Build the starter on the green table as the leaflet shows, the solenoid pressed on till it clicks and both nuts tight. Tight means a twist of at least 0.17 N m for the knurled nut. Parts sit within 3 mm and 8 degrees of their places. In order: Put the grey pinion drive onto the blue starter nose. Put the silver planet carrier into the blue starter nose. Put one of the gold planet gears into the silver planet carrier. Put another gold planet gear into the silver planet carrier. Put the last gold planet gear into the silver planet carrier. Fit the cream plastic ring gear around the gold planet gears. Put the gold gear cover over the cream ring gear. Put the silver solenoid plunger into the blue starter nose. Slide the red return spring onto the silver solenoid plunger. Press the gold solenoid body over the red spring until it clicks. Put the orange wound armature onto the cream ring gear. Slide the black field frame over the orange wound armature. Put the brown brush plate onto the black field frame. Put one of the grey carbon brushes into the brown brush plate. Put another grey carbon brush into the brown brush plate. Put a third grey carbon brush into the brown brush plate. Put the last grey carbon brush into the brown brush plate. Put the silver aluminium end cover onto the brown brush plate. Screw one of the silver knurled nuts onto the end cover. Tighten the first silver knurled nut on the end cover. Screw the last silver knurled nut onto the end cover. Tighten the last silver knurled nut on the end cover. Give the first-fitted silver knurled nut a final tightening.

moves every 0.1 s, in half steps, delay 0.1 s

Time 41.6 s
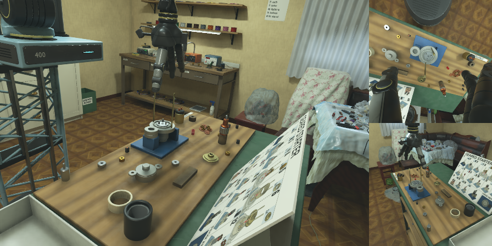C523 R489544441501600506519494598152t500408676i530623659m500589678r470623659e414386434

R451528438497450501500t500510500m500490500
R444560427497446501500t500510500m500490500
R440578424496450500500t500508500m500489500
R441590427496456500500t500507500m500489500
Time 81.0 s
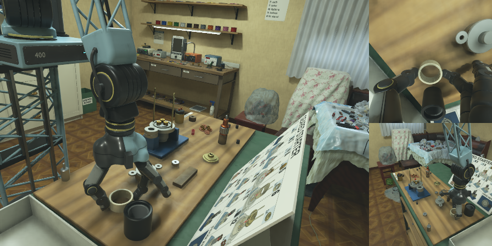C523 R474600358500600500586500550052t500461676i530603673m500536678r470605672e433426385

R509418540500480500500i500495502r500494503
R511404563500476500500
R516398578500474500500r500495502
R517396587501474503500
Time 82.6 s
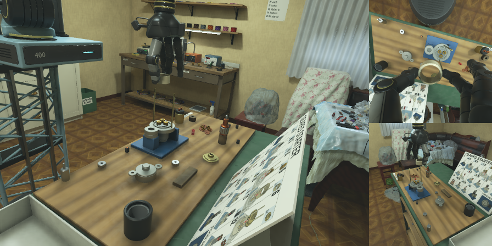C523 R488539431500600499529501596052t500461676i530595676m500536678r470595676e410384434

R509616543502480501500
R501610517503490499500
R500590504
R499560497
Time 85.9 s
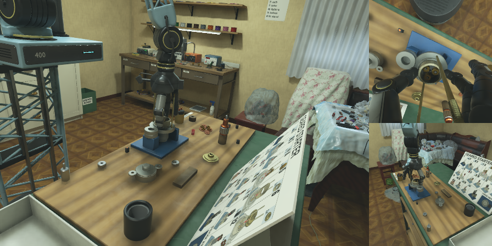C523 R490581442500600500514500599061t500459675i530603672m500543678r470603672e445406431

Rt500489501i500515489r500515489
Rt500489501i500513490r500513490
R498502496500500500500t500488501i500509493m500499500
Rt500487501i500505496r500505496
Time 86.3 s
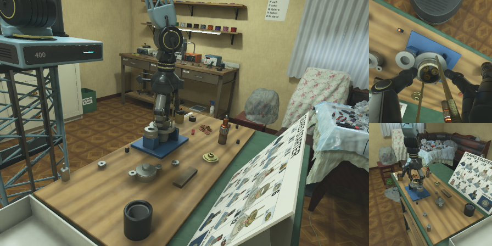C523 R490581442500600500514500599064t500457675i530621660m500545678r470621660e445406431

R498490496t500487501
R496472495t500487501
R496440495t500488501i500501499r500501499
R498406496t500499500
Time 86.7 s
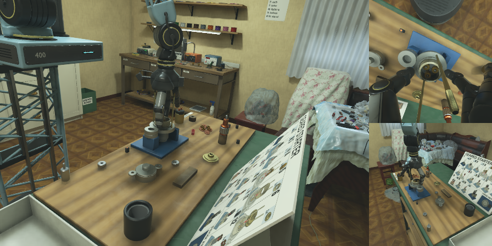C523 R490578441500600500514500599074t500447676i530624658m500544678r470624658e443404431

R500382500t500507500
R499372502
R499384502t500507500
R500410500
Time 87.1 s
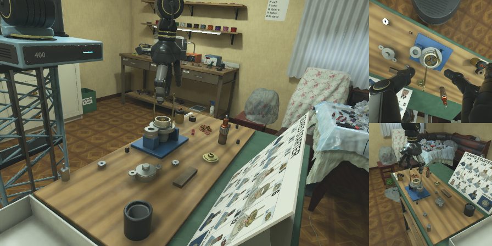C523 R490554441501600500514500599070t500451676i530624657m500544678r470625657e425392431

R500444500
hold
R502494501
hold
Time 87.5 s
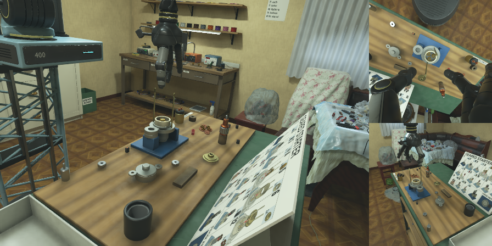C523 R489544441500600500514500599067t500454676i530624657m500544678r470625657e415386434

R500500500
Rt500498501m500502501
Rt500488503m500513503
Rt500470504m500526503
Rt500459500m500538500
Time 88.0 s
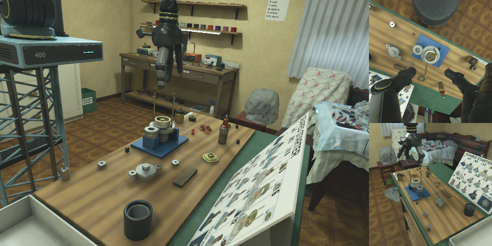C523 R490544441500600500514500599074t500451677i530624657m500548680r470625657e415386433

Rt500466497m500534497
hold
Rt500491497
Rt500495498
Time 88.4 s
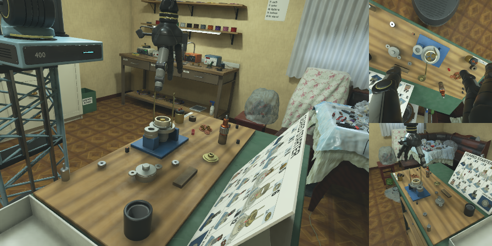C523 R490544441500600500514500599152t500412678i530624657m500588679r470625657e415386433

hold
R507494497500498500500t500502499m500497499
R520484491500496500500t500506500m500494500
R539494482500494500500t500509500m500491500
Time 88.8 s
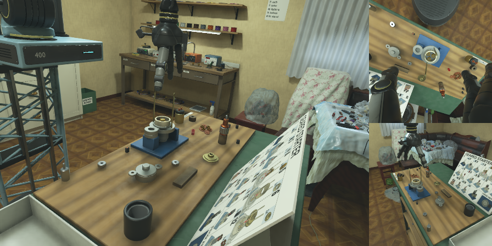C523 R490544441500600500513500599152t500410676i530624657m500588678r470625657e415386433

R561522472500492500500t500510500m500490500
R579554466502490501500t500510499m500489499
R587574464502490501500t500508499m500490499
R585586463500490500500t500507499m500490499
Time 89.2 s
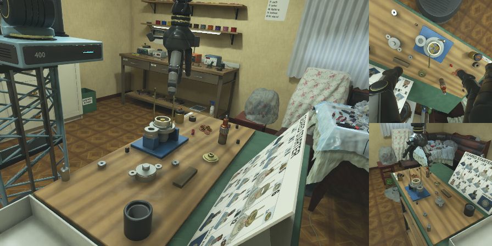C523 R501547436500600501508499600133t500420676i530624657m500576679r470625657e424393427

R584590464499490497500t500506500m500490500
R582594465499492497500t500507500m500489500
R576596466499492497500t500507500m500489500
R572600469499492497500t500508500m500489500
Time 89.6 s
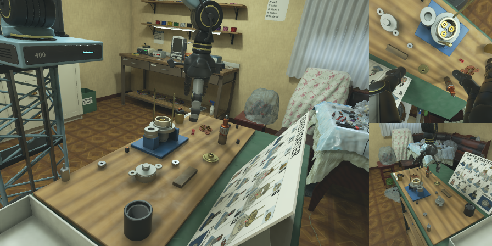C523 R521568428499600501501499600110t500429676i530624657m500562678r470625657e447415416

R567602470499492497500t500509500m500489500
R556594477499492497500t500509500m500488499
R538576483499494497500t500509500m500488493
R522554490499496497500t500509500m500488488
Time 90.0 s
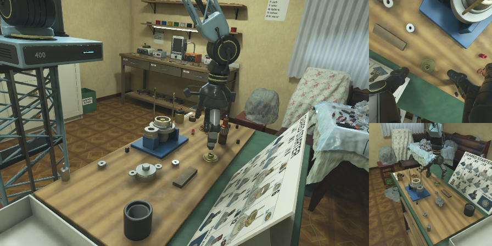C523 R532586423499600502495498600090t500437676i530624657m500550678r470625657e458429412

R510534495t500509500m500489485
R505520499499498497500t500509500m500490489
R502512501t500509497m500490494
Rt500510492m500490498
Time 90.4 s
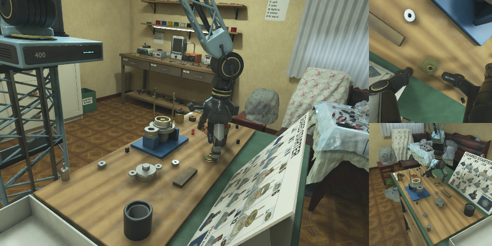C523 R536594421499600502493498600065t500447676i530624657m500534662r470625657e462436410

Rt500511487m500494499
Rt500511484m500494499
Rt500510489m500495500
Rt500509494
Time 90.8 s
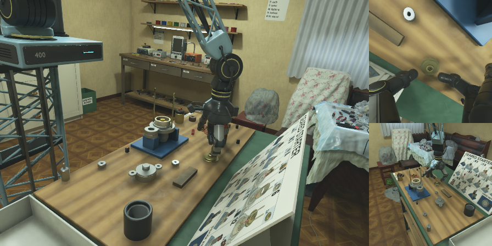C523 R536595422500600502493498600041t500461664i530624657m500525660r470625657e462437411

Rt500507498
Rt500506500
Rt500505501
Rt500501501
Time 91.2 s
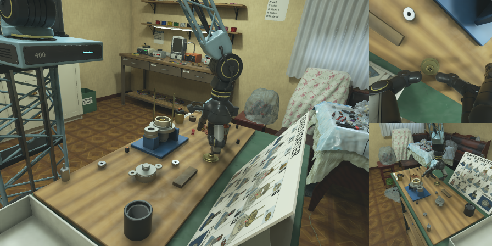C523 R536595422500600502493498600028t500470657i530624657m500522660r470625657e462437411

R500510500t500503499i500498502m500496498r500498502
R500528500t500503500i500501500m500500499r500501500
R502538501t500502499i500500501m500499499r500500501
R502534501t500504499i500496504m500496499r500496503
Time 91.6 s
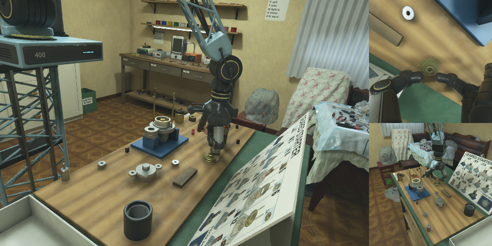C523 R536597422500600502493498600023t500473658i530624657m500520659r470624657e463438411

R500520500t500502500i500499500m500501501r500499500
R498512499i500501499m500502501r500502498
R500508500
Rr500502499
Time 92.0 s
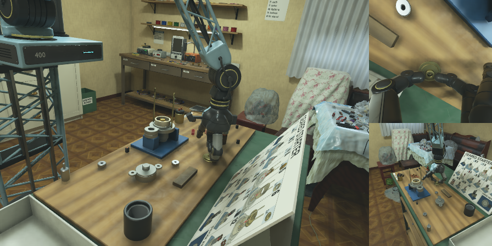C523 R536603422500600502493498600021t500476657i530623658m500520660r470623658e465442411

hold
hold
hold
Rt500502500m500499500
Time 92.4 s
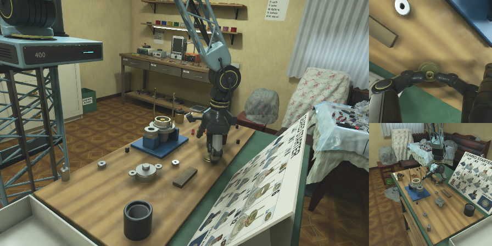C523 R536603422500600502493498600022t500476658i530625657m500521660r470625657e466442411

Rt500505500m500495500
Rt500505500
Rt500504500m500495500
Rt500499500m500499500
Rt500501499i500497502m500497498r500498502
Rt500502498i500493506m500495497r500494505
Rt500503498i500493506r500492507
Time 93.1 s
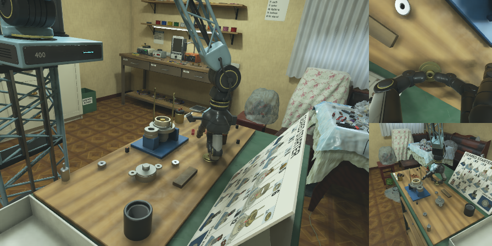C523 R536603422500600502493498600015t500479658i530623659m500517660r470624658e466442411

Ri500492506r500492506
Ri500492506m500496499r500493505
Ri500492506r500495504
Ri500492505r500493505
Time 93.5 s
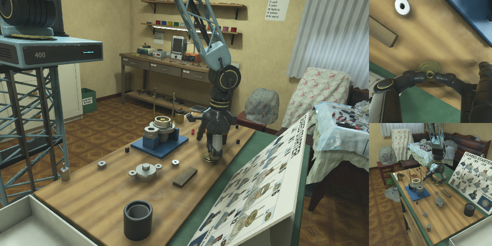C523 R536603422500600502493498600014t500479657i530614665m500517659r470615665e466442411

R500498500
Ri500496502r500498501
R500494500t500503499i500497502r500499500
R498490499i500496502m500495498r500498501
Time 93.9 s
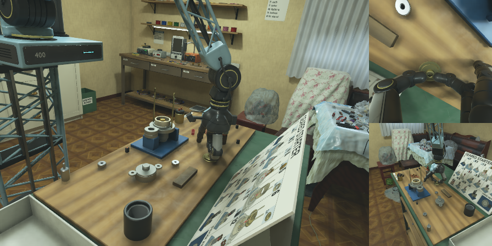C523 R536603422500600502493498600014t500479657i530606670m500517660r470609669e465442411

R497476501t500504499i500493504r500494504
R495458501500502500500i500493503m500494498r500492505
R487434506500504500500i500494503
R475414511500504500500t500504498i500495502
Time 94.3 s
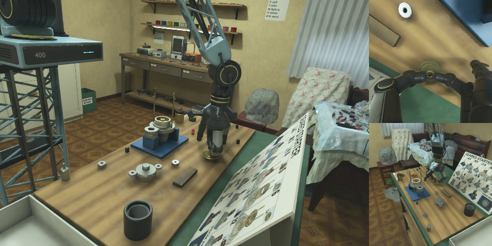C523 R535598422500600502493498600013t500480658i530600674m500516660r470604672e464438411

R459394517500506500500m500494497r500498501
R449382523502506501500
R442376526502508501500
R435378526501508503500i500499501r500498501
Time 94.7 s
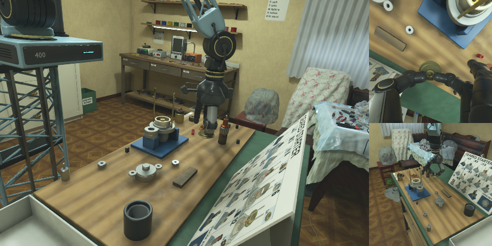C523 R528578425501600502497498600013t500480658i530596675m500516660r470600674e452421414

R430382530501508503500
R428386531501508503500
R425396532501508503500
R424410534501508503500
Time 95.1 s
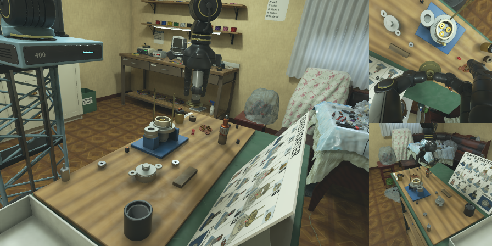C523 R514554431501600501503499600013t500480658i530595676m500516660r470599675e434401421

R429434532501508503500
R439458528501508503500
R447486522502506501500
R454508519502506501500
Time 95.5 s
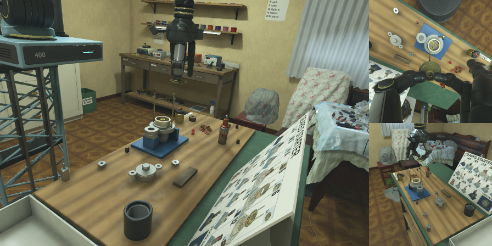C523 R500540437501600501509499600013t500480658i530595676m500516660r470599675e418389430

R462532517
R471554513501504503500
R480582509501504503500
R488602504
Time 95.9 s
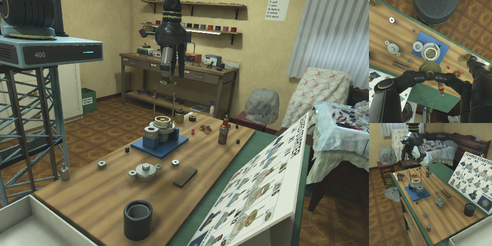C523 R492545441501600501512499599013t500480658i530595676m500516660r470599675e417388431

R493602503500502500500
R497588501
R497560501
R500536500
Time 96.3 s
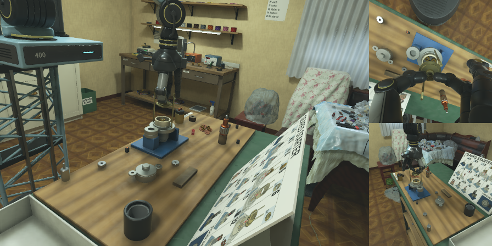C523 R490565441499600502514498599013t500480658i530595676m500516660r470599675e432397428

R500518500
R500510500
R500504500
hold
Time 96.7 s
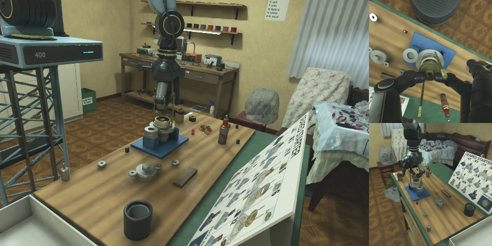C523 R490571441500600502514498599013t500480658i530595676m500516660r470599675e436400428

hold
hold
hold
R498516499
R498530499
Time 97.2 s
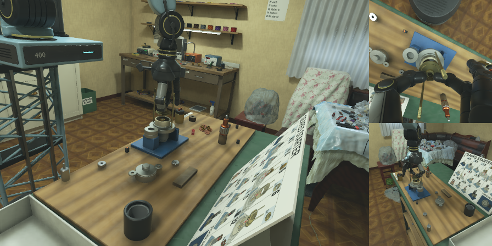C523 R490571441500600501514499599013t500480658i530595676m500516660r470599675e436400428

R500534500
R500524500
R497514501
R498508499
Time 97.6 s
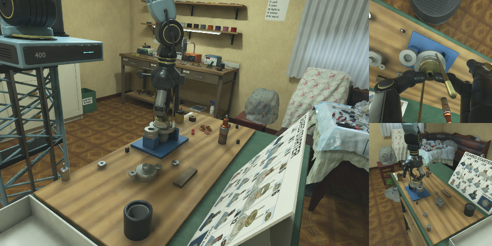C523 R490577441500600502514498599013t500480658i530595676m500516660r470599675e441403428

hold
R500504500
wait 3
Rt500502499m500497499
Rt500501500m500499500
Rt500499500m500501500
hold
Rt500498500m500502500
Rt500498500m500502500
Rt500494500m500505500
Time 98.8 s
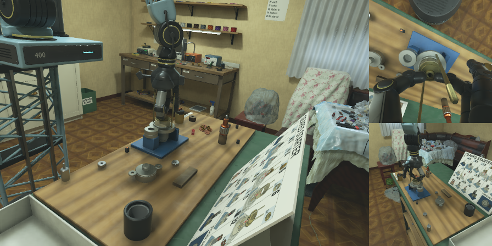C523 R490578441500600501514499599016t500479658i530595676m500518660r470599675e442404429

Rt500495500
Rt500497500i500510495r500509495
Rt500500501i500518490r500515491
Rt500501500i500523486r500519487
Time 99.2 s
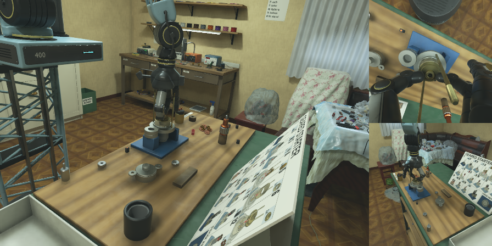C523 R490578441500600501514499599025t500474658i530599674m500522660r470603673e442404429

Rr500516488
R500488500i500512490r500511491
R498468499i500507494r500507494
R496436495500506500500i500505495
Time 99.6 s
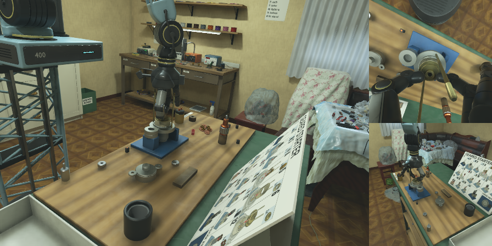C523 R490576441500600501514499599024t500475658i530620661m500522660r470621660e441403428

R488406488500512500500i500503497r500503498
R474392473500518500500
R456398453502524501500
R436422431502532501500i500501500
